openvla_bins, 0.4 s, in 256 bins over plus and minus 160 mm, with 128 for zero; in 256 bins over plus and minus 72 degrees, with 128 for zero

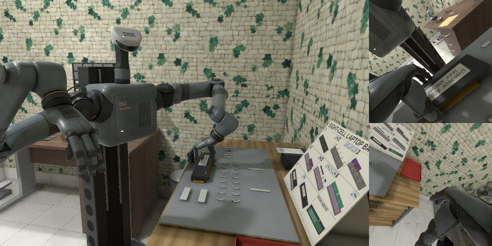R -242 91 592, -2 98 21, 78 15 -60, 96, tips 17 -13 122, 29 106 123, 6 107 125, -18 107 121. L 82 178 1127, -2 98 22, 97 7 -24, 83, tips 17 3 124, 28 -96 125, 6 -97 125, -13 -40 67. Base. Camera 461, 2 -98 -22

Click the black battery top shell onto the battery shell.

128 128 128 128 128 128 255 128 128 128 128 128 128 128 128 128 128 128 128 129 109 123 128 128 128 222 128 128 128 128 128 128 128 128 128 128 128 128 128 128 128
